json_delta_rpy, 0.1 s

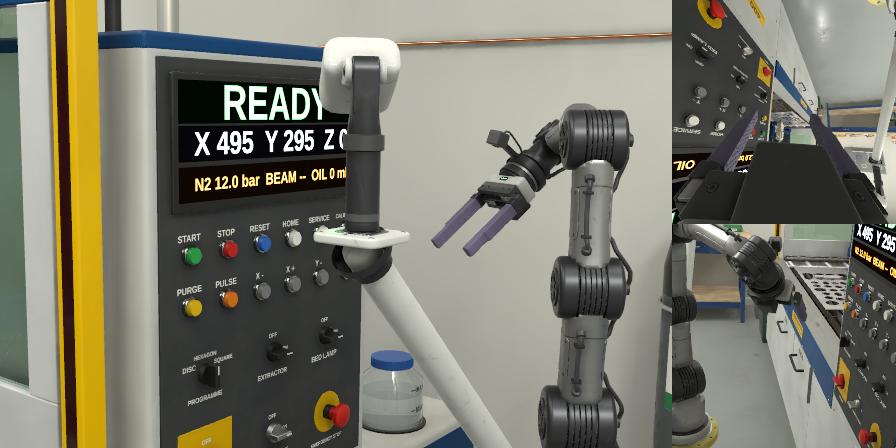R 231 -72 1224, 35 69 -63, -89 46 1, 77. Camera -409 1078 1427, 60 -79 -13, -80 -60 2

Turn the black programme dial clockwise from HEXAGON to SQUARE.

{"arm": {"position": {"x": 5.7, "y": 8.3, "z": -5.1}, "rotation": {"roll": -3.2, "pitch": -4.4, "yaw": 2.8}, "grip": 0.89}}
